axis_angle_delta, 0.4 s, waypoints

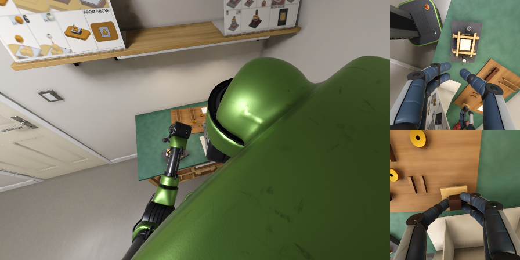R 351 -665 923, -1 0 -100, -67 -75 1, 17, tips 0 -17 145, 12 17 147, -12 17 146. L 377 -290 1082, -1 0 -100, 94 -33 -1, 16, tips 0 17 146, 12 -16 146, -12 -16 147. Base. Head -54 57. Camera 81 -53 1801, 31 -43 -84, -80 -59 1

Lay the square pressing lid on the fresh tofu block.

right position: -0.2 -0.2 -0.1; rotation: -0.40 -0.91 -0.06 0.6; gripper: 0.3; thumb: 0.0 1.0 -0.3; index: 0.0 -0.9 -0.3; middle: 0.0 -0.9 -0.3
left position: -0.4 -0.2 0.1; rotation: 0.70 -0.71 -0.07 0.3; gripper: 1.7; thumb: 0.0 -0.1 0.0; index: 0.0 0.0 0.0; middle: 0.0 0.0 0.0
base: -0.5 -0.6 -0.4
